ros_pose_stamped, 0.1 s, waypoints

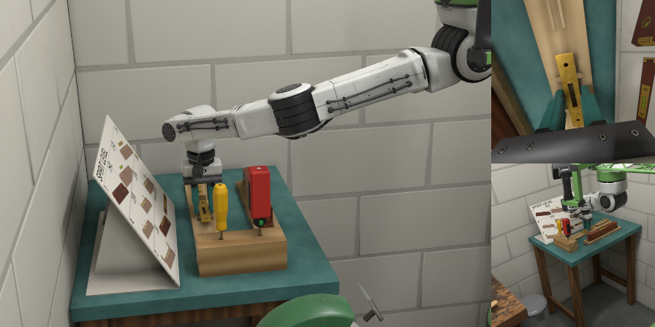R 797 -371 834, 0 0 -100, 98 -22 0, 27. Base. Camera 1261 1165 1549, -33 -88 -35, -93 36 -3
pose: {position: {x: 0.7971, y: -0.3708, z: 0.8335}, orientation: {x: 0.780, y: 0.626, z: 0.000, w: 0.000}}
gripper: {position: 0.0271}
base: {forward: 0.0000, left: 0.0000, turn_left: 0.000}

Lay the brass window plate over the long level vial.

pose: {position: {x: 0.7970, y: -0.3708, z: 0.8343}, orientation: {x: 0.781, y: 0.625, z: 0.000, w: 0.001}}
gripper: {position: 0.0206}
base: {forward: -0.0002, left: -0.0001, turn_left: 0.000}
